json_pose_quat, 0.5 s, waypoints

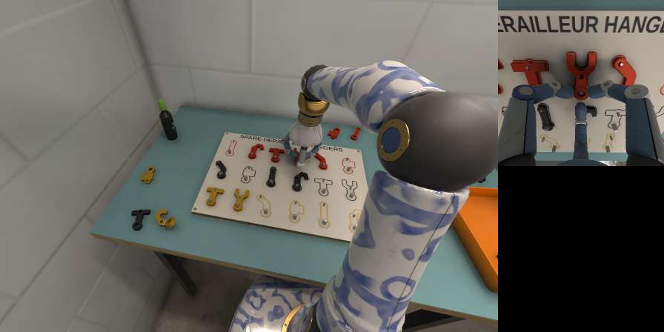R 495 -6 1010, 0 0 -100, -67 -75 0, 23, tips 0 -20 132, 17 9 132, -16 9 132. Base. Camera 19 150 1509, 67 0 -74, -1 -100 0
{"arm": {"position": [0.495, -0.006, 1.010], "rotation": [0.002, -0.934, 0.356, -0.001], "gripper": 0.023, "thumb": [0.000, -0.020, 0.132], "index": [0.017, 0.009, 0.132], "middle": [-0.016, 0.009, 0.132]}, "base": [0.000, 0.000, 0.000]}

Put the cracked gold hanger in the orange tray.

{"arm": {"position": [0.440, 0.089, 1.042], "rotation": [0.002, -0.987, 0.160, 0.001], "gripper": 0.035, "thumb": [0.000, -0.026, 0.132], "index": [0.022, 0.012, 0.132], "middle": [-0.022, 0.013, 0.133]}, "base": [0.000, -0.001, 0.000]}
